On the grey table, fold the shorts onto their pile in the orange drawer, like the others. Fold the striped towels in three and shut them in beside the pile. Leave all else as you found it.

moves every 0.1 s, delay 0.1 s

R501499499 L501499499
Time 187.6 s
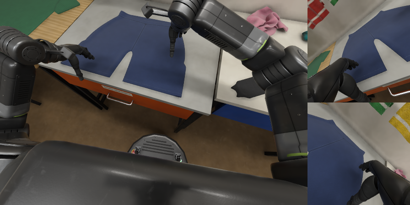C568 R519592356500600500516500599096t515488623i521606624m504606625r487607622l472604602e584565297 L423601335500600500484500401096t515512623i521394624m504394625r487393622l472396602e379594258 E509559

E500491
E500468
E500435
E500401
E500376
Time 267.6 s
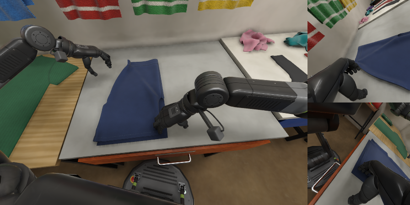C557 R516610289515599501402515490085t515497624i521597625m504597625r487597622l472598606e608559278 L436592357508600506424510436060t515490624i521416626m504416625r487415622l472413609e372560275 E511549

R510499498
hold
hold
hold
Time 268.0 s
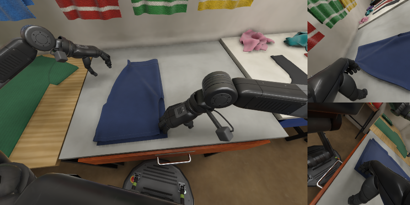C557 R520610289515599501402515490085t515497624i521597625m504597625r487597622l472598606e611559275 L436592357508600506424510436060t515490624i521416626m504416625r487415622l472413609e372560276 E511549

R504484501500501502500t500506500i500495500m500494500r500496500l500495502 L523499500499498499500
R507470503500503504500t500511500i500489500m500488500r500490500l500490503e509484492 L544499501498497498500
R509470505501507504500t500511500i500489500m500489500r500489500l500491503 L551498501498497498500e517508527
R509479506500509504500t500510500i500495500m500497500r500493500l500496501 L543498502498497498500
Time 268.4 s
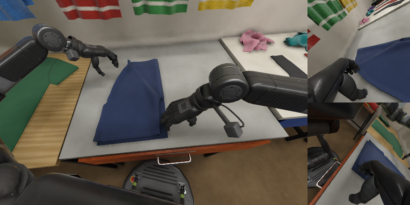C557 R521602290512599501401512493069t515505624i521589626m504588625r488590622l472590608e614556273 L447592357509599504426510434060t515490624i521416626m504416625r487415622l472413609e375562280 E511549

R510488508500513504500t500501500m500499500r500500499l500498500 L534498501499497499500
R511492510500516504500t500506500i500496500m500497500r500498500 L531499501499498499500
R511494511500518503500t501518498i500489499m500493499l500499500 L529499501500498499500
R512494513500518503500t500504500i500498500m500499500r500498500 L529499501500498499500
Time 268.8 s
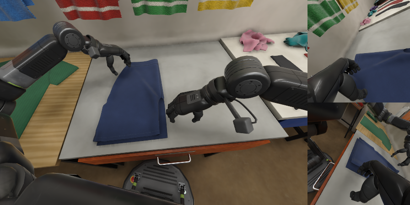C557 R525598294506600499401506512057t515512624i521584626m504584625r488586622l473587609e618553268 L461592358511599503428510431060t515490624i521416626m504416625r487415622l472413609e381564289 E511549

R513495516501518504500t499493500i500503500 L527499500500498500500
R515496518501518504500 L526499501500498500500
R515496519501518503500 L525500501500498499500
R515496521501518503500 L523500501
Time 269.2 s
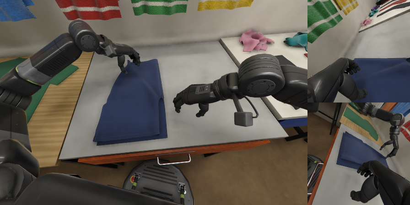C557 R530596301501600499408501538059t515510624i521584625m504584625r488585622l473587609e623554262 L472592359511599503431510429060t515490624i521416626m504416625r487415622l472413609e387567296 E511549

R515497523501518503500 L521500500499499499500
R516497525500518503500 L519500500499498499500
R518497527500518503500 L518500501
R519497529501518504500e503498495 L516500501500498500500e511499509
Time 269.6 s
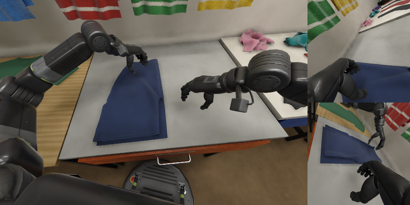C557 R537595312496600499421497561060t514509624i521584625m504584625r488585622l473587609e625554258 L481593359513599502432510427060t515490624i521416626m504416625r487415622l472413609e393568301 E511549

R519498530501518504500 L514501500500498500500
R519498532501518503500 L512501500500498499500
R520498535501518503500 L511501500500498499500
R521498536501518503500 L508501500
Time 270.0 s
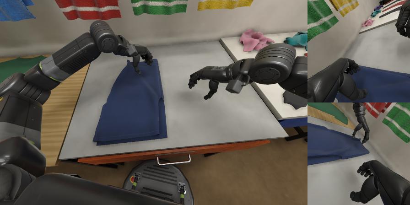C557 R545595325491600502440493579060t514509624i521584625m504584625r488585622l473587609e625554256 L487593360513599502434510425060t515490624i521416626m504416625r487415622l472413609e397568304 E511549

R522499538501518503500 L505501499500499500500
R521499536501517503500 L503501499499498499500
R513499523501511502500e496498506
R505498508
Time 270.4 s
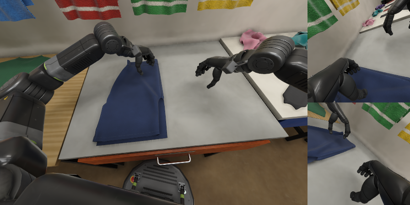C557 R553595340487599505461491592060t514509624i521584625m504584625r488585622l473587609e624555259 L489594360514599501436510423060t515490624i521416626m504416625r487415622l472413609e399569305 E511549

hold
hold
hold
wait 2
R499499500 L499499500
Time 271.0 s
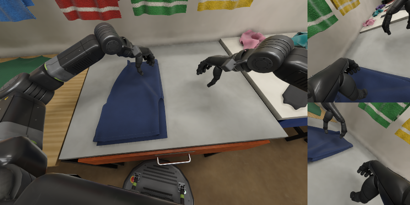C557 R554595341487599506462490592060t514509624i521584625m504584625r488585622l473587609e624554259 L489595360514599501436510423060t515490624i521416626m504416625r487415622l472413609e399569305 E511549

hold
hold
hold
B500500505
B501501518
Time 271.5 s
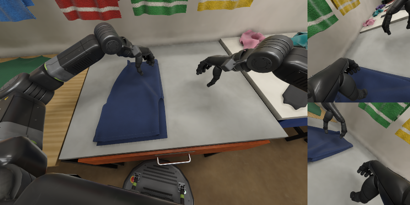C557 R554595342487599506462490592060t514509624i521584625m504584625r488585622l473587609e624554259 L489595360514599501436510423060t515490624i521416626m504416625r487415622l472413609e399569305 E511549

L499498499 B502503535
B503504550
B504505560
B504505562
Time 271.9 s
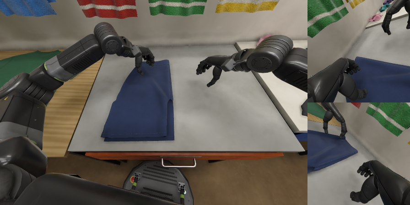C557 R554595342487599506462490592060t514509624i521584625m504584625r488585622l473587609e625554256 L488594360514599501436510423060t515490624i521416626m504416625r487415622l472413609e401569307 E511549

B504504557
B503503548
L501499498 B502502531
B501501513
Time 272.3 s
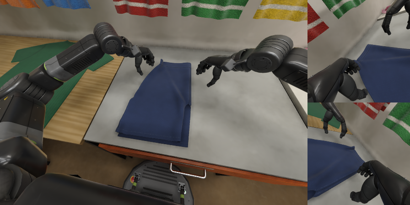C557 R554595341487599505462490592060t514509624i521584625m504584625r488585622l473587609e625554258 L488595360514599501436510423060t515490624i521416626m504416625r487415622l472413609e400569306 E511549

hold
hold
hold
hold
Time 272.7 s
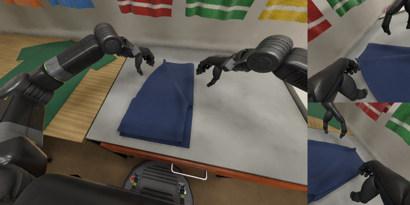C557 R554595342487599506462490592060t514509624i521584625m504584625r488585622l473587609e624554260 L488595360514599501436510423060t515490624i521416626m504416625r487415622l472413609e399569305 E511549

hold
E492500
E473500
E455500
E453500
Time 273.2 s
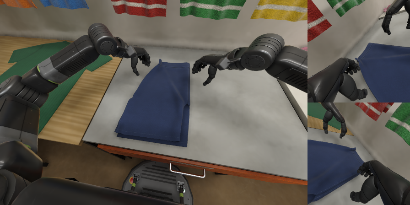C557 R547595345487599505457490590060t514509624i521584625m504584625r488585622l473587609e622554267 L481595359514599502441510420060t515490624i521416626m504416625r487415622l472413609e395569299 E508549

hold
hold
hold
hold
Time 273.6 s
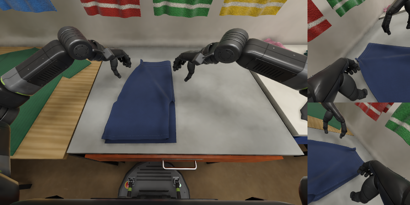C558 R532595350486599503445490583060t514509624i521584625m504584625r488585622l473587609e616554283 L464595356514599504452510413060t515490624i521416626m504416625r487415622l472413609e387569284 E500549

hold
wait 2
R494499517499503500500 L511499514499498500500
R488499535498506500500 L521500530498496500500
R485501543497507499500 L525501537498496501500
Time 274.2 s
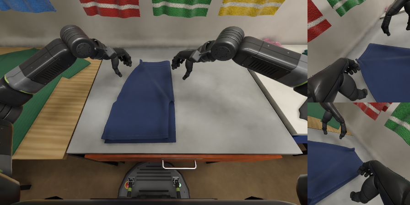C557 R530594355486599502447491585060t514509624i521584625m504584625r488585622l473587609e614554286 L467594360514599503454509412060t515490624i521416626m504416625r487415622l472413609e388569286 E500549

R486502541498508499500 L523502535498495501500
R487501536498508499500 L521501530498495501500
R488502532498508499500e469497520 L519502527498495501500
R489503530499507500500e470497518 L517503526499495501500
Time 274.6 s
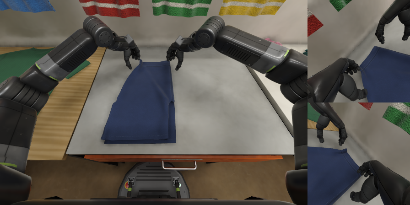C558 R524596371488599499457496590060t514509624i521584625m504584625r488585622l473587609e601555295 L476596373512599500460505408060t515490624i521416626m504416625r487415622l472413609e403569297 E500549

R490505528499507500500 L515505524499495500500
R491506525498508499500 L514505522498495500500
R491507522498508499500 L512507520498496501500
R493509519499506499500 L509510517499497501500
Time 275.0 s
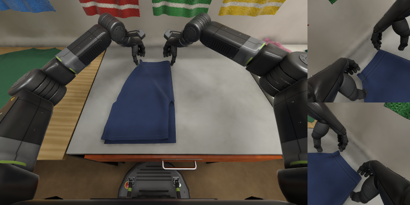C558 R520599383488599497467499594060t514509624i521584625m504584625r488585622l473587609e589554302 L482599384512599497466501406060t515490624i521416626m504416625r487415622l472413609e416567303 E500549

R494514516500504500500 L507514514500497500500
R495524513500502500500 L505523512
R496530510 L504530510
R498521505 L502522506
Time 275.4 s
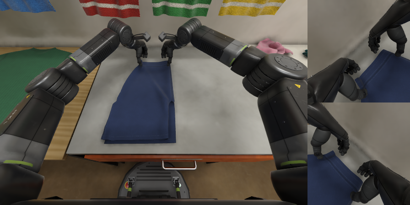C558 R518607390488599496471501596060t514509624i521584625m504584625r488585622l473587609e580557305 L485607390512599496469500405060t515490624i521416626m504416625r487415622l472413609e424568306 E500549

hold
hold
hold
R500499499
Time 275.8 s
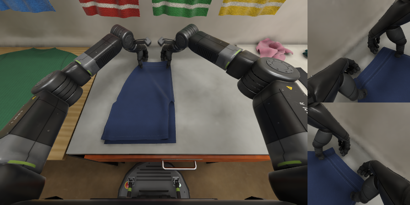C558 R517610390488599496471500596060t514509624i521584625m504584625r488585622l473587609e578560306 L485610391512599497469500405060t515490624i521416626m504416625r487415622l472413609e426571306 E500549

L500500499
hold
hold
hold
R500501499 L500500499
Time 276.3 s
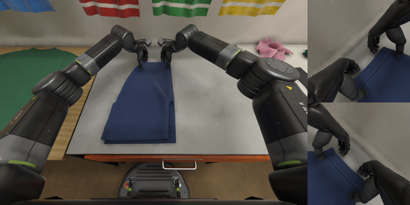C558 R517611391488599496471500596060t514509624i521584625m504584625r488585622l473587609e578560306 L485611391512599497469500405060t515490624i521416626m504416625r487415622l472413609e426571305 E500549

R500504499 L500503499
R500505499 L500505499
R500505499 L500505499
R500504499 L500504499
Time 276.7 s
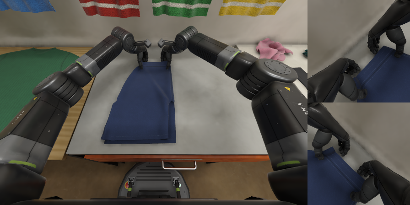C558 R517613391488599496471500596060t514509624i521584625m504584625r488585622l473587609e577561306 L485613391512599497469500405060t515490624i521416626m504416625r487415622l472413609e426572305 E500549

R500504498t501500500 L500504499
R500503498 Le501498501
L500503499
L499503499
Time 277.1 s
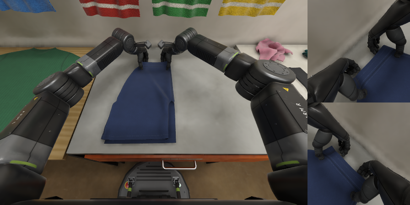C558 R517614391488599497471500596060t514510624i521584625m504584625r488585622l473587609e577562306 L485614392512599497469500405060t515490624i521416626m504416625r487415622l472413609e427572306 E500549

hold
hold
R500502498t501505500i500495500m500495500r500495500l500494500 L499503497t500494500i500504500m500505500r500505500l500505500
R500503497 L499503496
R500503496t501505500i500495500m500495500r500495500l500495500 L499503496t500494500i500505500m500505500r500505500l500505500
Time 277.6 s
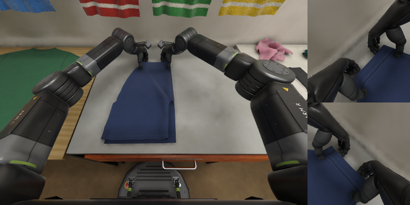C558 R517614391488599496471500596056t514510624i521581625m504582625r488582622l473583609e577562306 L485614391512599496469500405056t515489624i521418626m504418625r487418622l473416609e426571306 E500549

R500503496t501505500i500495500m500495500r500495500l500495500 L500503496i500505500m500505500r500505500l500505500
R500503496t501505500i500495500m500495500r500495500l500494500 L500503496t500496500i500505500m500505500r500505500l500505500
R500503496t501505500i500495500m500495500r500495500l500495500 L500503496t500496500i500505500m500505500r500506500l500505500
R500503495i500495500m500495500r500495500l500495500e504498499 L499503496t501496501i500505500m500505500r500506500l500505500
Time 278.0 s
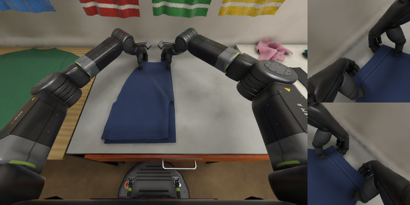C558 R517614390488599496471500596046t514514624i521575625m504576625r488576622l473576609e578562306 L485614390512599496469500405045t514484624i521423626m504425625r487424622l472423609e425572306 E500549

R500503495t501504501i500495500m500495500r500495500l500495500 L499503496t501496501i500506500m500505500r500506500l500505500
R500503496t501504501i500495500m500495500r500495500l500495500 L499503496500500500500t501496500i500506500m500505500r500506500l500505500
R500503496t501504501i500495500m500495500r500495500l500495500 L500504496t501495500i500506500m500505500r500506500l500505500
R500503495t502505500i500495500m500495500r500495500l500495500 L500504495t501495500i500506500m500505500r500506499l500505500
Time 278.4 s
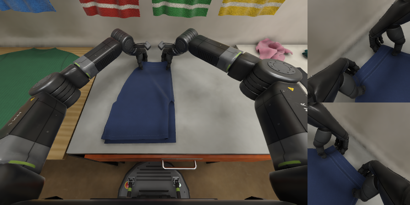C557 R518613389488599496471500596036t513519624i521569625m504570625r488570622l473570609e580561306 L485613389512599496469500405035t514480624i521430626m504431625r487432622l472429609e424572305 E500549

R500503495t502505500i500495500m500495500r500495500l500495500 L499503495i500507500m500505500r500506499l500505500
R501503496t502506500i500494500m500495500r500495500l500495500 L499503495t501495500i500507499m500505500r500506500l500505500
R501503496i500494500m500495500r500495500l500495500 Lt501495500i500508499m500505500r500505500l500505500
R500503495t501506500i500494500m500495500r500495500l500495500 L499504495t501495500i500507500m500506500r500505500l500505500
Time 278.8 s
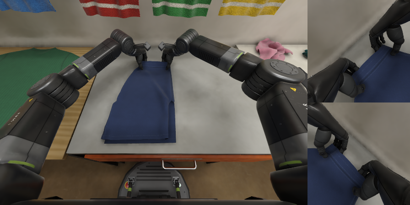C558 R518613387488599496471500596025t514524624i521564626m504564625r488564622l473564609e581561305 L485613388512599496469500405025t514476624i521436626m504436626r487439622l472435609e423572305 E500549

R500503495t501506500i500493500m500495500r500494500l500495500 L499504495t501494500i500506500m500506500r500506500l500505500
R501503496t501506500i500493500m500495500r500494500l500495500 L499504495t501494500i500507500m500506500r500505500l500505500
R501503496t501507500i500492500m500494500r500494499l500495500 L499504496t501494500i500508499m500507499r500506500l500505500
Rt500507500i500492499m500494500r500493499l500495500 L499504497t501494500i500508499m500507499r500506500l500505500
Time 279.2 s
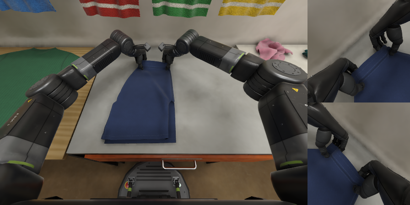C558 R518613386488599497471500596015t515528625i521557627m504559626r488559622l473557609e582561305 L485613387512599497469500405014t514471625i521443626m504442626r487445622l472442609e422573304 E500549

Rt500508499i500490497m500493499r500494499l500495500 Lt501493500i500508499m500507499r500506500l501505500
Rt500503499m500492499r500494500l500495500 L499504498t501495499i500508498m500507499r500505500l501506500
Rm500492499r500494500l500495500 Lt501498499m500507499l500505500
Rm500494498r500494499l500497500 Lt501495499i499503499m500505499l500504500
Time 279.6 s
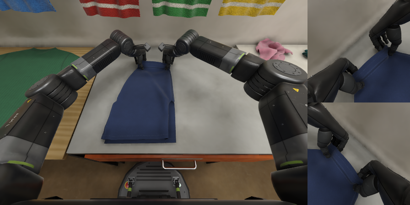C558 R517613386488599497471500596007t515529625i521549625m504553627r487553622l473551609e583561305 L485613386512599497469500405007t515469625i522448626m504447627r487452622l472448609e421573304 E500549

Rt502520495i499494498m500495497r500495499 Lt502480494i498510496m500505496
Rt504535487i498487494m501492494 Lt504466486i498517492m501508494
Rt506544478i498481490m501488492 Lt506457478i498524488m501512493
R503504499
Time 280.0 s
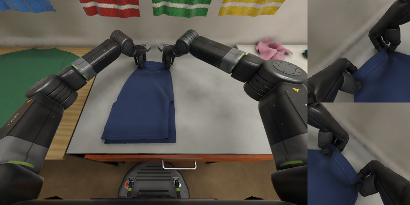C558 R517613386488599497471500596001t516535624i522549625m504553626r487549622l473549609e582561305 L485613386512599496469500405002t515465624i520448626m504448625r487453622l472451609e421573304 E500549

Rm502487493
Rt505539479i498478489 Li498527487
Rm502486493 Lt505462480m503512494
hold
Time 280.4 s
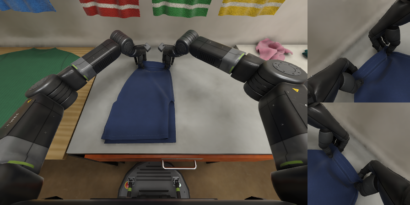C557 R517613386488599497471500596000t515536624i521550625m509552626r487549622l473549609e582561305 L485613386512599497469501405000t515463624i521447626m502449625r487453622l472451609e421573304 E500549

Lt505461479
Rt505539479i498476488 Lm502513493
R503503499500501499500 L498503499i497528486
R504494496502501500500m503488494 L498494496502500500500
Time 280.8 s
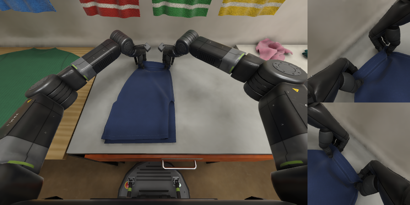C557 R517613386488599497471499596000t515537624i521550625m502549625r487548622l473549609e583561305 L485613386512599497469501405000t515463624i521447627m502450626r487453622l472451609e421573304 E500549

R504483492504501501500t505540479 L496483492504499500500t505461479
R504474489506502501500 L496475489506499499500t505461479
R503470488506502501500 L496471487506499498500
R503471487506502501500 L497472486506498498500
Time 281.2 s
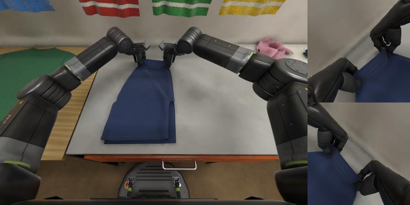C558 R517606382487599503472493596000t516537624i521550626m507550626r487548622l473549609e587559302 L485606383514599503470507405000t515462624i521446627m502451626r487454622l472451609e417572302 E500549

R503474486506502502500 L497474487506498499500
R503475486506502502500e515490493 L497475486506498499500
R503475485506502501500 L497474485506498499500
R503475483506502501500 L496474483506498499500e486492495
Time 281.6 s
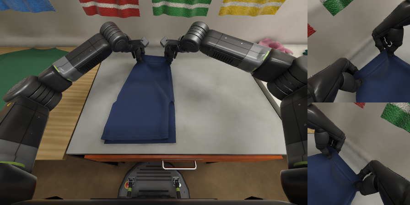C558 R517596377484598512475484595000t516537624i521550626m507550626r487548622l473549609e594555300 L485596378516598512472516405000t515461624i521446627m502450626r487454622l472451609e411571300 E500549

R503475482505502501500 L496476482505498499500
R503475482505502501500 L497476481505498499500
R503476481506502501500 L497477481506498498500
R503477480506502501500 L497477480506498498500
